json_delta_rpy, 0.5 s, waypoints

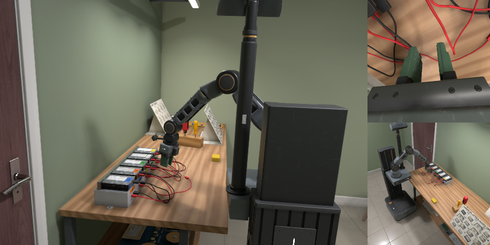R 233 484 130, 6 17 -98, 93 -37 -1, 28. Base. Camera -1046 283 598, 98 9 -20, 10 -99 3

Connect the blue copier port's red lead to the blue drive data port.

{"arm": {"position": {"x": 122.9, "y": -95.9, "z": -58.7}, "rotation": {"roll": -0.4, "pitch": 0.0, "yaw": -30.6}}}
